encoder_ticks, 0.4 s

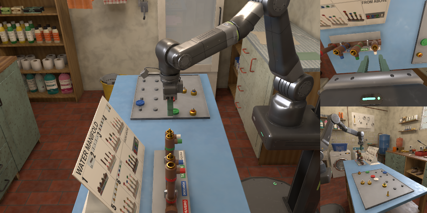R joints -28 38 66 0 76 28, 590 209 244, 0 0 -100, 0 -100 0, 30. Torso joints 496. Base. Camera 602 1077 791, 2 -85 -52, -100 -1 -3
1730,2485,2795,2051,2912,2365,30,496,0,0,2048

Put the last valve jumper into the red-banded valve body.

1839,2455,2888,2049,2851,2256,30,496,0,0,2048
